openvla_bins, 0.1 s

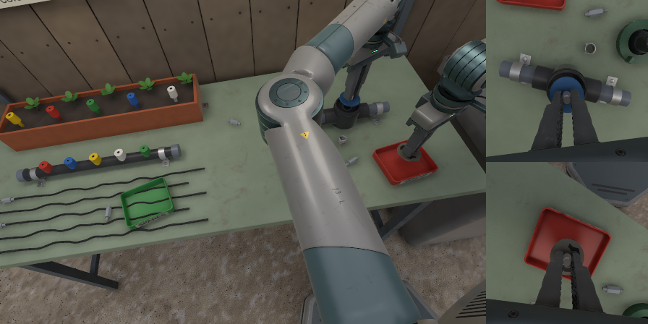R 437 -37 716, 9 52 85, -86 47 -20, 13. L 302 -192 773, 9 52 85, -86 47 -20, 13. Base. Camera 706, -9 -52 -85

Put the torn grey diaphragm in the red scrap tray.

128 129 130 128 128 128 21 128 130 130 128 128 128 22 128 128 128
